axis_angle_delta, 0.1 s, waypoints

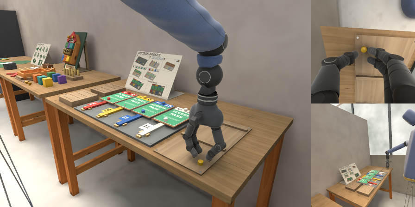R 643 -736 39, -1 0 -100, -8 100 0, 24, tips 0 -24 177, 15 22 178, -15 23 178. Base. Camera 112 -1089 444, 63 70 -35, 74 -67 -1

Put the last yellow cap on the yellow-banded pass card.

position: -0.7 -0.1 -1.3; rotation: 0.02 -0.87 -0.49 0.6; gripper: 2.3; thumb: 0.0 0.3 0.0; index: 0.0 -0.2 0.0; middle: 0.0 -0.1 0.0
base: 0.0 0.0 0.0
